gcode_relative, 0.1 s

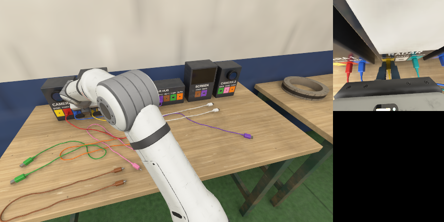R 692 367 59, 62 3 -79, 5 -100 0, 12. Base. Head -12 38. Camera 9 133 530, 77 -16 -61, -20 -98 0

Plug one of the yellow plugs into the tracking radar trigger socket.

G91 G1 X0.0 Y0.0 Z0.0 A0.0 B0.0 C0.0 S26.7
